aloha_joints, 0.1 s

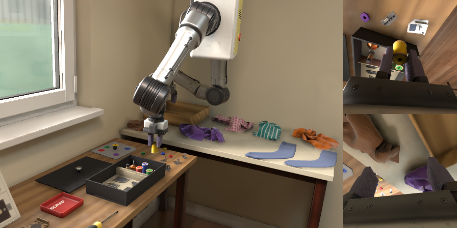R joints -12 -5 18 123 0 -110 20, 290 -312 197, 0 1 -100, -62 -78 -1, 94. L joints 21 48 -85 122 25 -76 -12, 205 189 127, 0 0 -100, -100 4 0, 26. Torso joints 621. Base. Camera -171 1535 638, 22 -94 -26, -97 -24 6
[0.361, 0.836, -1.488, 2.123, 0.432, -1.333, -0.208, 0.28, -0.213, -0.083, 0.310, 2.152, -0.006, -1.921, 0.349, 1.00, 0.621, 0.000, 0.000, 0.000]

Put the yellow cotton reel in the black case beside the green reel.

[0.358, 0.950, -1.531, 2.137, 0.413, -1.224, -0.342, 0.00, -0.213, -0.082, 0.309, 2.152, -0.007, -1.921, 0.349, 1.00, 0.621, 0.000, 0.000, 0.000]
